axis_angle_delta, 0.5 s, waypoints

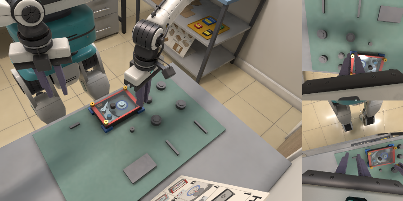R 300 -124 136, 0 0 -100, 41 91 0, 30. L 444 89 70, 0 0 -100, 20 -98 0, 13. Base. Camera 767 -222 634, -42 46 -78, 66 75 9

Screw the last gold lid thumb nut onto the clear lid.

right position: 0.0 0.0 0.0
left position: -0.9 -0.2 -0.2; gripper: 0.0
base: 0.0 0.0 0.0
